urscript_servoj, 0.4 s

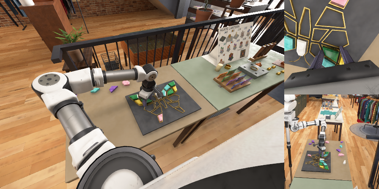R joints -27 99 97 120 85 80 56, 598 -223 30, -1 0 -100, -55 84 0, 52. Torso joints 625. Base. Camera 241 -31 573, 59 -26 -76, -40 -92 0
servoj([-0.4745, 1.7234, 1.6949, 2.0872, 1.4910, 1.3896, 0.9688])
rq_move(133)
set_torso([0.625])
set_base([0.000, 0.000, 0.0000])

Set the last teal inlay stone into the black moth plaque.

servoj([-0.4755, 1.7286, 1.6875, 2.0873, 1.4832, 1.3931, 0.9699])
rq_move(142)
